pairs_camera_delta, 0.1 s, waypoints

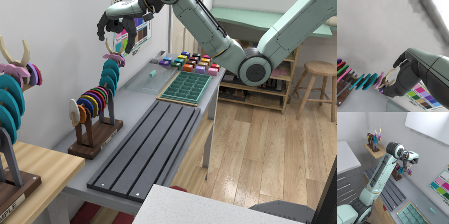R -174 -226 1013, -27 69 67, -89 -44 9, 51, tips 19 8 149, 19 103 150, 8 53 80, -14 50 71. Base. Camera 580, 3 -87 -50

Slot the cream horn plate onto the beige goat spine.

rotation rx=+0.0 ry=-0.2 rz=-0.5 grip=+13 thumb thumb_x=+0 thumb_y=-10 thumb_z=+0 index index_x=+0 index_y=+10 index_z=+0 middle middle_x=+0 middle_y=+0 middle_z=+8 ring ring_x=+0 ring_y=-1 ring_z=+7 | base forward=+1 left=+0 turn_left=+0.0
